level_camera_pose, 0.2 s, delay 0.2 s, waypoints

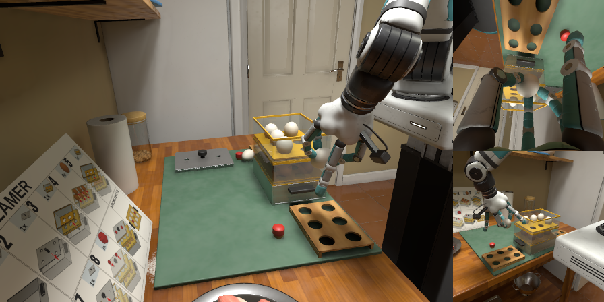R 202 259 587, -15 85 50, -80 -40 45, 34, tips 0 -26 146, 95 -31 143, 14 19 146, -15 20 147, -89 -29 145. Base. Camera 459, -2 38 92, 100 4 0
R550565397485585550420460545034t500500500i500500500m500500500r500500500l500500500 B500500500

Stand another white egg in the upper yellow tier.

R550556404486587547406474522020t500511495i506498496m495493496r506491496 B500501500
